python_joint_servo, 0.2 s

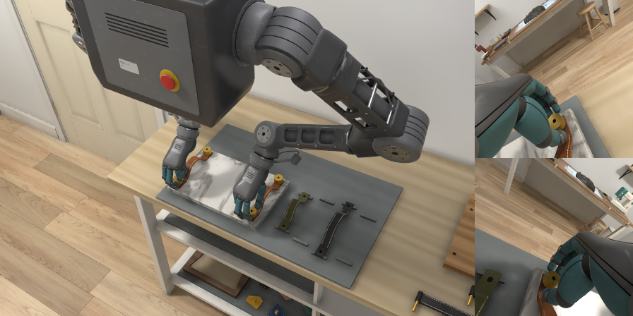R joints 30 43 -100 115 63 -68 -96, 73 -125 56, 0 1 -100, -99 16 0, 29, tips 15 25 124, 24 69 125, 6 69 125, -10 40 65. L joints 29 42 -101 115 63 -73 -100, 70 132 56, 0 0 -100, 100 5 0, 30, tips 16 -24 125, 24 -69 125, 7 -69 125, -10 -41 64. Torso joints 552. Base. Camera -665 -621 1094, 59 43 -69, 54 -84 -6
right.servo_j([0.517, 0.756, -1.753, 2.006, 1.107, -1.190, -1.674])
right.gripper.move(0.029)
right.move_thumb(0.015, 0.025, 0.124)
right.move_index(0.024, 0.069, 0.125)
right.move_middle(0.006, 0.069, 0.125)
right.move_ring(-0.010, 0.040, 0.065)
left.servo_j([0.513, 0.737, -1.754, 2.001, 1.091, -1.270, -1.739])
left.gripper.move(0.030)
left.move_thumb(0.016, -0.024, 0.125)
left.move_index(0.024, -0.069, 0.125)
left.move_middle(0.007, -0.069, 0.125)
left.move_ring(-0.010, -0.041, 0.064)
torso.move(0.552)
base.move(0.000, 0.000, 0.000)

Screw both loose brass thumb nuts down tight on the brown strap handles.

right.servo_j([0.616, 0.562, -1.890, 1.944, 1.082, -1.462, -1.939])
right.move_ring(-0.010, 0.040, 0.066)
left.servo_j([0.371, 0.919, -1.632, 2.067, 1.061, -0.946, -1.449])
left.move_thumb(0.015, -0.024, 0.124)
left.move_index(0.024, -0.070, 0.125)
left.move_middle(0.007, -0.069, 0.126)
left.move_ring(-0.010, -0.040, 0.065)
